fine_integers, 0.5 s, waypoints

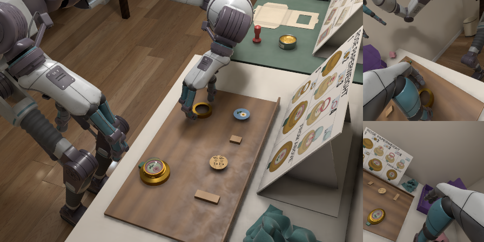R 580 -390 287, 0 0 -100, 100 0 0, 119, tips 21 -14 152, 30 130 154, 6 130 155. L 592 38 37, 0 0 -100, 28 96 0, 69, tips 22 -13 153, 30 -102 154, 6 -102 154. Camera 1040 -779 834, -39 62 -68, 87 48 -7
58021,-39008,28712,22211,22215,3,11900,2126,-1354,15192,2996,12955,15362,573,13023,15452,59206,3795,3727,4375,31104,16,6859,2163,-1325,15293,3026,-10215,15420,570,-10232,15440

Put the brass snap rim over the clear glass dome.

58022,-39005,28707,22211,22214,1,11900,2124,-1353,15192,2996,12954,15362,572,13023,15453,59429,3952,2808,4373,31104,14,6855,2154,-1341,15295,3030,-10187,15420,564,-10222,15446
